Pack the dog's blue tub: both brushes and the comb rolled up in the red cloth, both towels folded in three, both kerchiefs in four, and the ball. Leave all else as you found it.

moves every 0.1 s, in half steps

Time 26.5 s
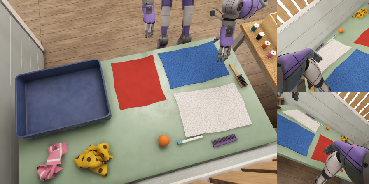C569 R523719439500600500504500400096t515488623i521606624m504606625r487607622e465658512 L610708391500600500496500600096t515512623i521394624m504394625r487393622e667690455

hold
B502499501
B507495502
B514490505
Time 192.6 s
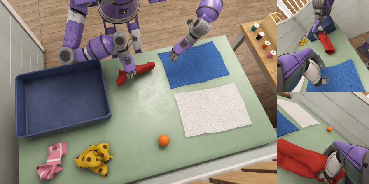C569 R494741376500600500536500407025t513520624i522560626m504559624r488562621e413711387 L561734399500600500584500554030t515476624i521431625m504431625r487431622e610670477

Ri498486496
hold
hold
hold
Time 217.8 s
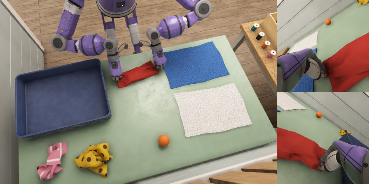C569 R475756377501600499513499401000t515538626i521551626m504549626r488547621e397718413 L535756393500600500452500588000t513459625i520449626m505454625r488453622e591693444

Rt505541479i498479489m501489493
Ri499478489m501490494
Rt505538480 L500506500
hold
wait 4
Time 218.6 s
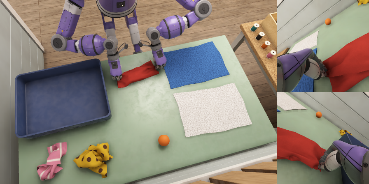C569 R475756377501600499513499401000t517540625i521551626m508549625r488547621e397718413 L535756393500600500452500588000t514459624i521449626m506454625r488453622e591693444

hold
hold
hold
hold
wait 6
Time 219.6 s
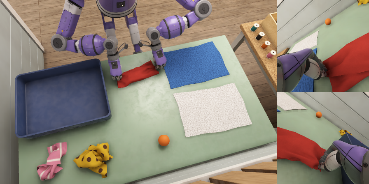C569 R475756377501600499513499401000t517540625i521551626m508549625r488547621e397718413 L535756393500600500452501588000t514458624i521449626m506454625r488453622e591693444

R501500497e500494493 L500498500
R501492497e500492490 L501490497
R501484497e502492492 L501484494
R501482497 L501480497
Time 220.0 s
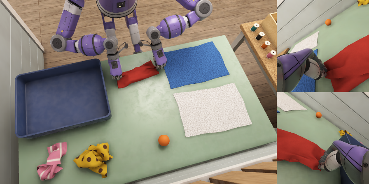C569 R475754377500600500513500401000t517540625i522552626m508549625r488547621e397717412 L535754392500600500453500588000t514458624i521449626m506454625r488453622e592692444

R502482496 L501482497
R502482496 L502482496
R501482497 L502482496
R501484497 L501484497
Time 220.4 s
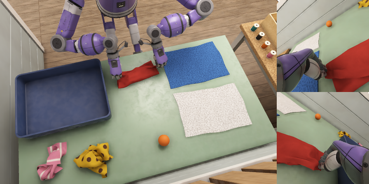C569 R476750376500600499513499401000t517540625i522552626m508549625r488547621e398716411 L535750392500600500453500588000t514458624i521449626m506454625r488453622e592690444

R501488497 L499490498e502488496
hold
L500500500
hold
hold
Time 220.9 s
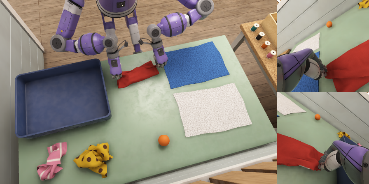C569 R476749376500600500513499401000t517540625i522552626m508549625r488547621e398716410 L535749392500600500453500588000t514458624i521449626m506454625r488453622e592689443

hold
hold
hold
hold
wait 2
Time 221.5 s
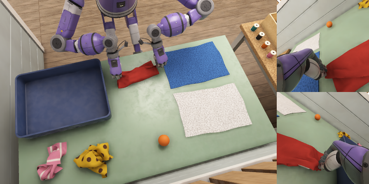C569 R476749376500600500513499401000t517540625i522552626m508549625r488547621e398716410 L535749392500600500453500588000t514458624i521449626m506454625r488453622e592689443

hold
hold
hold
hold
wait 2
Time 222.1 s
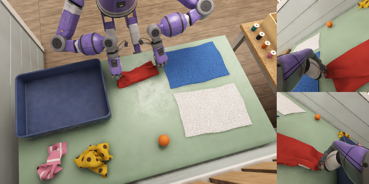C569 R476749376500600500513499401000t517540625i522552626m508549625r488547621e398716410 L535749392500600500453500588000t514458624i521449626m506454625r488453622e592689443

hold
hold
hold
hold
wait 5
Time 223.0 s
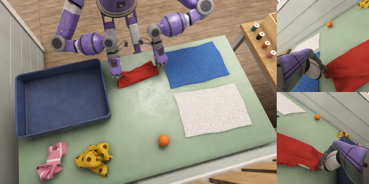C569 R476749376500600500513499401000t517540625i522552626m508549625r488547621e398716410 L535749392500600500453500588000t514458624i521449626m506454625r488453622e592689443

hold
hold
hold
hold
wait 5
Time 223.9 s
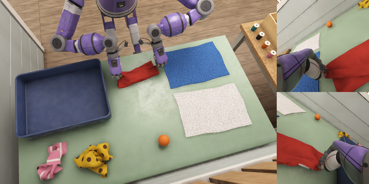C569 R476749376500600500513499401000t517540625i522552626m508549625r488547621e398716410 L535749392500600500453500588000t514458624i522449626m506454625r488453622e592689443

hold
hold
hold
hold
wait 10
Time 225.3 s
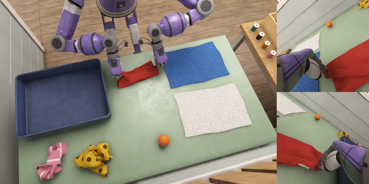C569 R476749376500600500513500401000t517540625i522552626m508549625r488547621e398716410 L535749392500600500453500588000t514458624i522449626m506454625r488453622e592689443

hold
hold
hold
hold
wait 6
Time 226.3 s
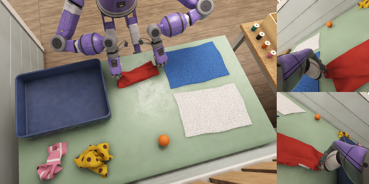C569 R476749376500600500513500401000t517540625i522552626m508549625r488547621e398716410 L535749392500600500453500588000t514458624i522449626m506454625r488453622e592689443

R500486490506500501500 L500490493504504502500
R502472482508498502500 L502480484508506504500
R505468475511496502500 L505476479509506506500
R505470472513496501500 L505480479511506505500
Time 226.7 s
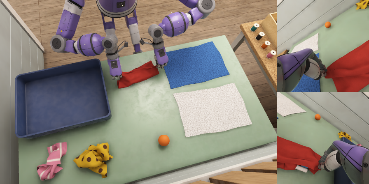C569 R476744372499600505514505401000t517540625i522552626m508549625r488547621e400713407 L535746389498600505456495590000t514458624i522449626m506454625r488453622e593686443

R504474471513498501500 L506484477513508505500
R504480466514498503500 L505488472513508505500
R506486462514496503500 L506492469512508507500
R508490461514496503500 L505498468512508507500t506467482
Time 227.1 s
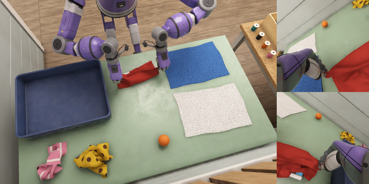C569 R477740366497599515516516403000t517540625i522552626m508549625r488547621e404710402 L536743384494599515462484591000t514457624i522449626m506454625r488453622e593683442

R505492458514498503500 L506500467514508507500
R505496458514498503500 L507500464513508505500
R505498458513496501500 L508500466513506505500
R506498459513496501500 L508500468512506504500e485492478
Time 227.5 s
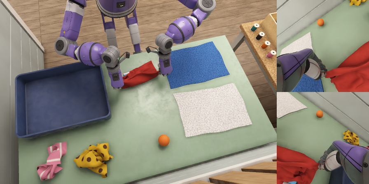C569 R478739357495596526518526405000t517540625i522552626m508549625r488547621e410707397 L538743377491596526467473591000t514457624i522449626m506454625r488453622e590682438

R506500459511498502500 L508502468511508505500e485490478
R508504461509498503500 L508504468509508503500
R507512464509498503500 L507510471509506503500
R507518464508498502500 L505514472509506503500
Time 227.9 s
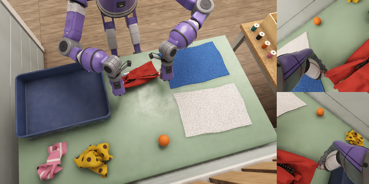C569 R480740349493594534519535408000t517540625i522552626m508549625r488547621e416704394 L539744370490594534473465590000t514457624i522449626m506454625r488453622e587681433

R506522467508498502500 L506518474508506502500
R505524468508498502500 L505518475507506503500
R504526471506498501500 L505520479506506501500
R506526474503496501500 L505520482506504501500
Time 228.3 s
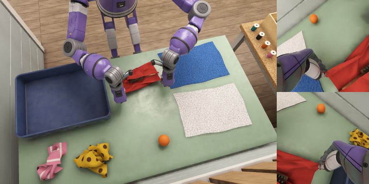C569 R481745342491591540520541411000t517540625i522552626m508549625r488547621e423703392 L540748365490591540478459588000t514457624i522449626m506454625r488453622e583683429

R504518485501498502500 L502512489503502501500
hold
L500500500
hold
